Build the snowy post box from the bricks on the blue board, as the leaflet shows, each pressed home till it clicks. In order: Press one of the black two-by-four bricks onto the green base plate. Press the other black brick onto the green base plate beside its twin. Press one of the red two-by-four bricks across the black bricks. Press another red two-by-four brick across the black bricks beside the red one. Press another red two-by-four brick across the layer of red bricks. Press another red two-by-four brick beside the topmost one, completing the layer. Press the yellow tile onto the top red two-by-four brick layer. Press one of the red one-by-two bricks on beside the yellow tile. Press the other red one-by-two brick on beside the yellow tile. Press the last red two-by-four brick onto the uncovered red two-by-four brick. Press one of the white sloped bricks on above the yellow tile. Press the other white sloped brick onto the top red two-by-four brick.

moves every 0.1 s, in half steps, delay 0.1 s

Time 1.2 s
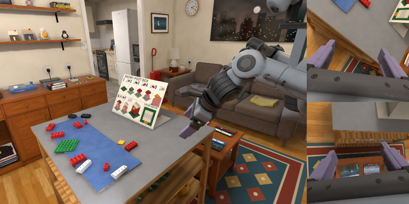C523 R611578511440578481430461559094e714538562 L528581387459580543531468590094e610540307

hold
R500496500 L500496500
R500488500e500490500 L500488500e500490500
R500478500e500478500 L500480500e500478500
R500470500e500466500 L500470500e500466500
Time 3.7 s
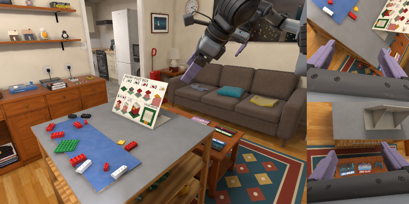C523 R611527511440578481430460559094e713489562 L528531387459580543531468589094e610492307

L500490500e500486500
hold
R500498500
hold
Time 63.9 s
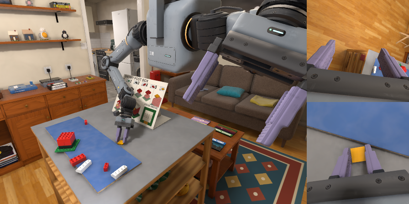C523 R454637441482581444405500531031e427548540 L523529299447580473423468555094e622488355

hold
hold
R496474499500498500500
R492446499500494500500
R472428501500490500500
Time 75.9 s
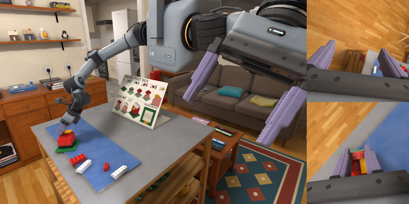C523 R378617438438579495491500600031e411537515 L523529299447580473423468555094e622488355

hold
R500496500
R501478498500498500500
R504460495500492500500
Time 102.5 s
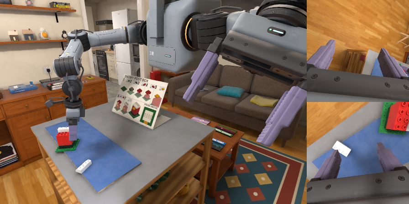C523 R411604409484599494464500593079e406509480 L523529299447580473423468555094e622488355

R526528471502534492500e519508447
R527530469502534492500e521522454
R528532473501536492500
R526532473499536491500
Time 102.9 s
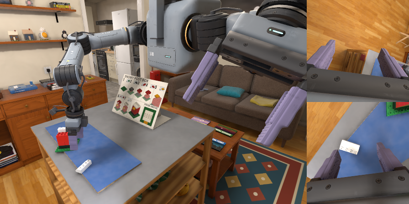C523 R417611402489599499491500600079e410512469 L523529299447580473423468555094e622488355

R523536474501534492500
R521538475500534494500
R520542479498536493500
R516542484496536492500
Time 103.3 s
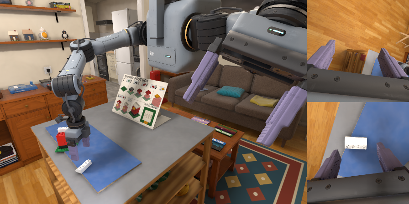C523 R422619396495600501518500598079e415520462 L523529299447580473423468555094e622488355

R510536489498528493500
R504528495499520496500
R503516497499510497500
hold
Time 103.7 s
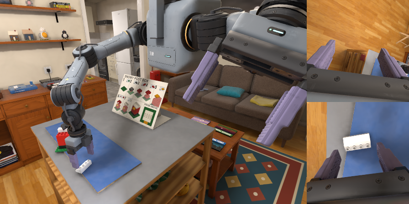C523 R424627394500600501537499593079e419527460 L523529299447580473423468555094e622488355

hold
hold
R493520502
R488540504
R492540504
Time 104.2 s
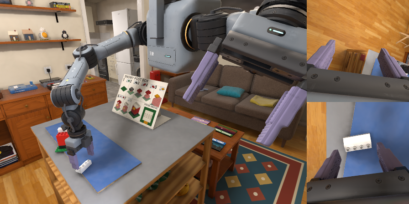C523 R423628394500600500537500593079e419528460 L523529299447580473423468555094e622488355

R496526501497500501470
R498514499
R500506500500500500500
hold
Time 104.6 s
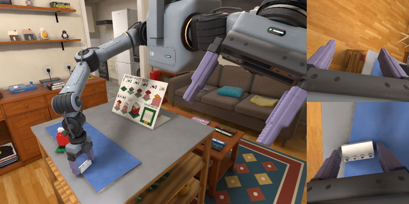C523 R422635395500600500538500593079e421531460 L523529299447580473423468555094e622488355

hold
hold
hold
hold
R499486502500494500500
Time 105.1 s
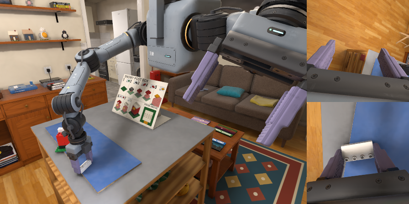C523 R423635395500600500537500593063e421531459 L523529299447580473423468555094e622488355

R499472502500486500500
R495464503500474500500
R494462506500466500500
R490460511500464500500
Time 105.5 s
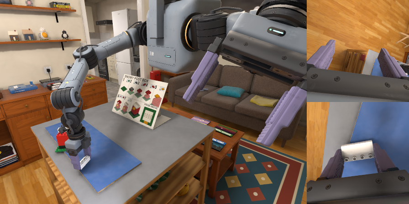C523 R422629395500600500523500597063e419528461 L523529299447580473423468555094e622488355

R487462515500462500500
R484464516500462500500
R482466517500462500500
R481468519500462500500e484464518
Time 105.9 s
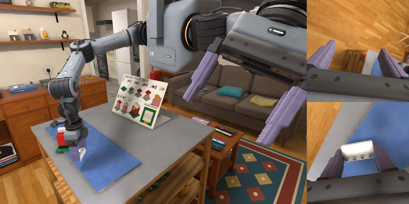C523 R419620399500600499494501600063e414521464 L523529299447580473423468555094e622488355

R478470522500464500500e484464518
R478472522501464498500
R477474526503462499500
R475476525502462501500
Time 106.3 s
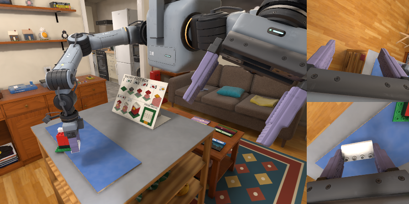C523 R414614403500600500466500594063e411513469 L523529299447580473423468555094e622488355

R475478525500464500500
R474480527500464500500
R474480527500462500500
R472482527500462500500
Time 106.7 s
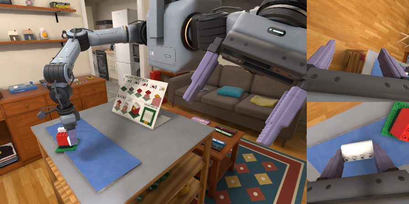C523 R408609409500600500440500580063e408507474 L523529299447580473423468555094e622488355

R472484529500464500500
R472484529500464500500
R474486529500462500500
R472488529500462500500
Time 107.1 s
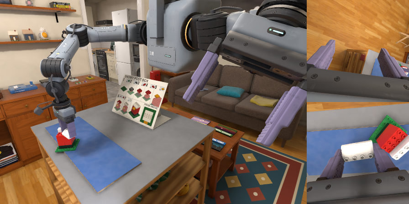C523 R402605416500600500420500559063e406502480 L523529299447580473423468555094e622488355

R472490529500462500500
R469492530500464500500e495474522
R471494530500464500500
R469496530500462500500
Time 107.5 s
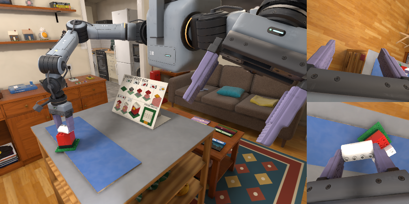C523 R395603423500600500405500530063e404496486 L523529299447580473423468555094e622487355

R470500532500462500500
R472504529500464500500
R474510527500464500500
R481516519500470500500
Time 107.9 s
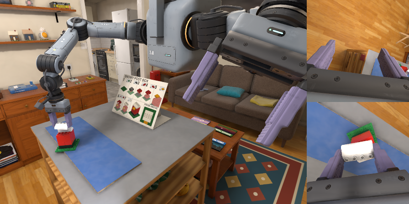C523 R389604429500600500400500505063e404495489 L523529299447580473423468555094e622487355

R490518511500478500500
R496512505500488500500
hold
hold
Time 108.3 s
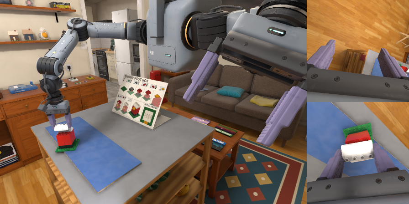C523 R387607431500600500400500491063e404495490 L523529299447580473423468555094e622487355

hold
R500508500500494500500
R497516501500490500500
R499518502
R499516502
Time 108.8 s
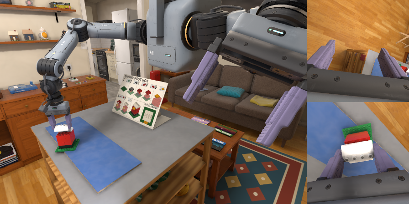C523 R387608431500600500401500487063e404496490 L523529299447580473423468555094e622487355

R499518502
R499518502e499518502
R501514503e498518506
R501510503e498516506
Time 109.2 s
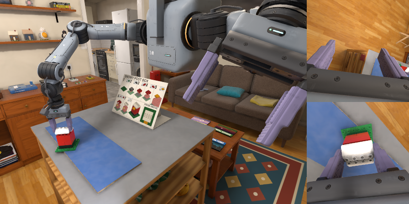C523 R387612432500600500401500487063e404499490 L523529299447580473423468555094e622488355

Re499510504
hold
hold
R499502502
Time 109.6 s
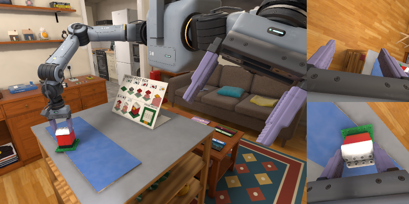C523 R387613432500600500401500487063e403501490 L523529299447580473423468555094e622488355

R499502504
hold
R499504504
R501512504502500501500
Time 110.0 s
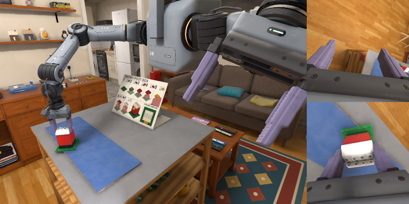C523 R386613432500600500401500487063e403501491 L523529299447580473423468555094e622488355

R503522505
R506534508503500499500
R507542511
R509534511
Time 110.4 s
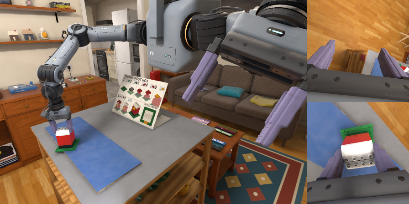C523 R386615432501600501401501487063e403502490 L522529299447580473423468555094e622488355

hold
hold
R504516506
R502504501500500500513
R500500500
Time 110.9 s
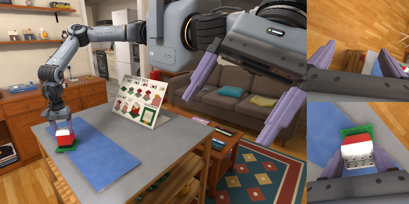C523 R386615432500600500401500487063e403502490 L522529299447580473423468555094e622488355

hold
hold
hold
hold
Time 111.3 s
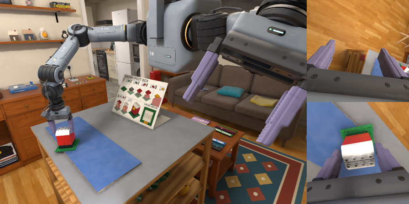C523 R386615432500600500401500487076e403502490 L523529299447580473423468555094e622488355

R500494500
R499470502
R499444510500500500518
R494430538
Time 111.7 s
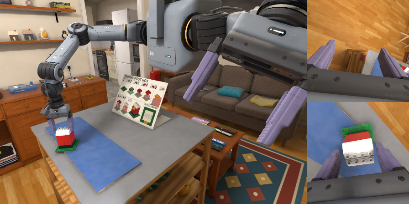C523 R386608433500600500401500487076e403498493 L523529299447580473423468555094e622488355

R492428563
R491438565
R494452551
R497474528
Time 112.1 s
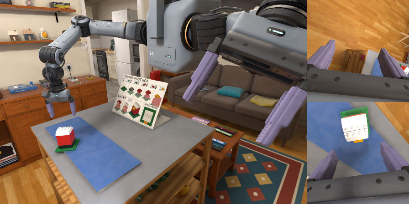C523 R385595445500600500401500487094e403491505 L523529299447580473423468555094e622488355

R499494508
hold
hold
hold
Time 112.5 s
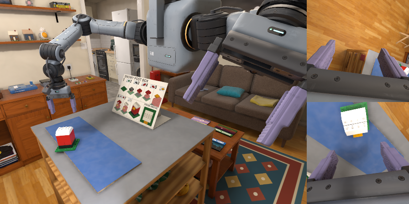C523 R385593447500600500401500487094e403489509 L523529299447580473423468555094e622488355

hold
hold
hold
hold
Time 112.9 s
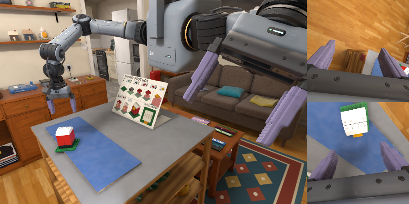C523 R385593447500600500401500487094e403489509 L523529299447580473423468555094e622488355

hold
hold
hold
hold
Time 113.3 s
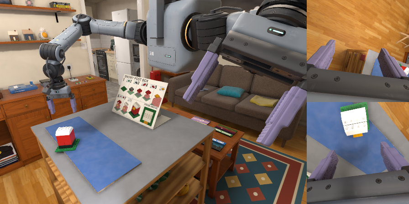C523 R385593447500600500401500487094e403489509 L523529299447580473423468555094e622488355

done
